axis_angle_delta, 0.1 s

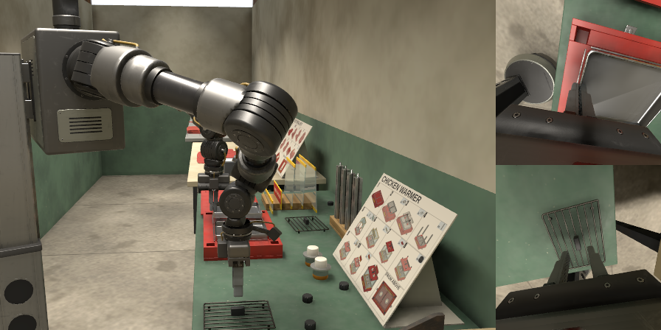R 316 -387 84, 0 0 -100, -42 -91 1, 34. L 530 180 95, -2 1 -100, 91 -42 -3, 2. Base. Camera -155 -1243 566, 49 85 -20, 86 -50 0

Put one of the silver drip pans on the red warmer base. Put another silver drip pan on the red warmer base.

right position: 0.0 0.0 0.0; rotation: 0.06 -0.21 0.98 0.1
left position: 0.0 0.0 0.1; rotation: -0.40 -0.92 -0.01 0.3; gripper: 0.0
base: 0.0 0.0 0.0
